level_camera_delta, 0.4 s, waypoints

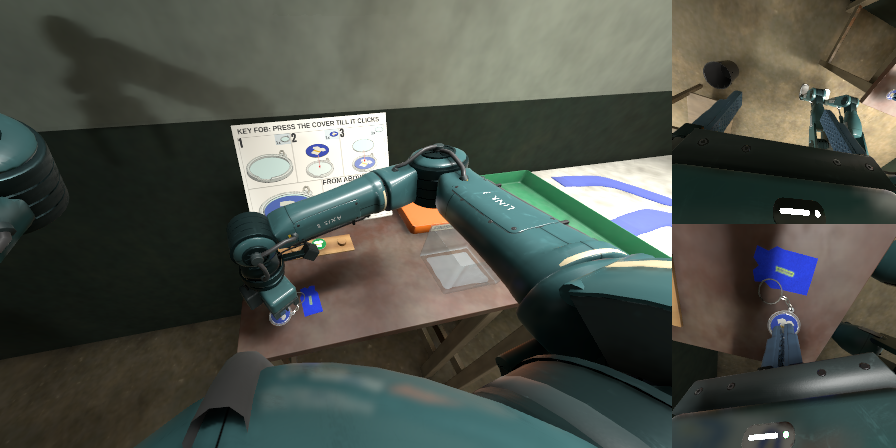R -118 439 217, 0 100 0, 68 0 -73, 4. L -539 167 66, 0 100 0, 94 0 34, 110. Base. Head -20 43. Camera 468, 0 68 73, 100 0 0

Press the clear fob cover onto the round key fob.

R500508500500500500503 B500500500
